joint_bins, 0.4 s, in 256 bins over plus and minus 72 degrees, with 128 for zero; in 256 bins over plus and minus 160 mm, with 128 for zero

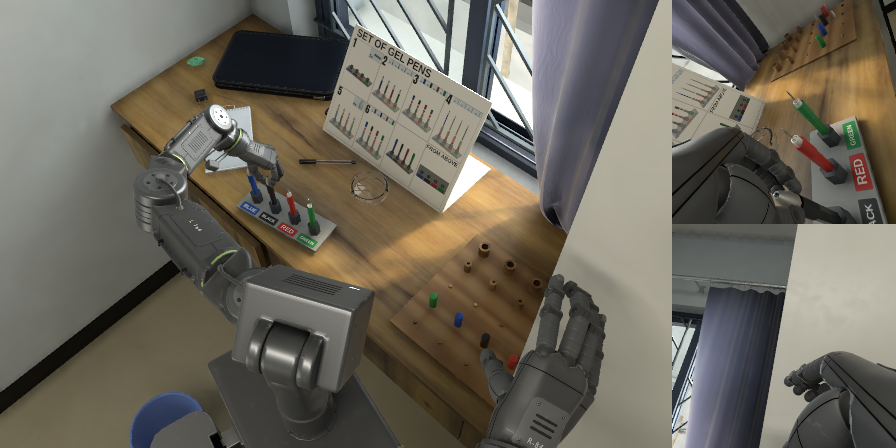R joints 54 143 14 123 -6 22 -153, 235 -119 1640, 53 74 -42, 65 -3 76, 81, tips 13 -10 103, 18 89 104, 3 90 105, -11 90 102, -24 88 86. L joints 99 107 -119 61 138 -70 -97, 247 668 1007, 1 1 -100, -81 58 0, 8, tips 12 -29 105, 20 -48 105, 5 -49 105, -8 -34 52, -18 -34 47. Torso joints 842. Base. Camera 5 -276 2165, 22 53 -82, 87 -49 -8

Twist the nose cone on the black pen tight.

128 128 128 128 128 128 128 255 128 128 128 128 128 128 128 128 128 128 128 128 128 128 128 110 147 142 163 116 175 188 46 128 132 128 128 124 128 128 126 129 128 128 128 128 128 128 128 128 128 128
